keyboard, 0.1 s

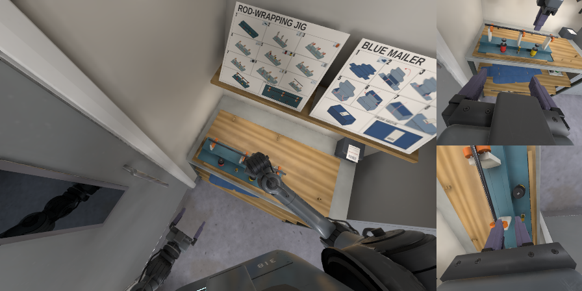R 162 761 186, 9 98 19, -43 21 -88, 26. L -111 757 -49, 47 42 78, 86 0 -52, 94. Base. Camera 957, 0 93 36, 100 0 0

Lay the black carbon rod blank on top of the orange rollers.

R> a7 r5 s14
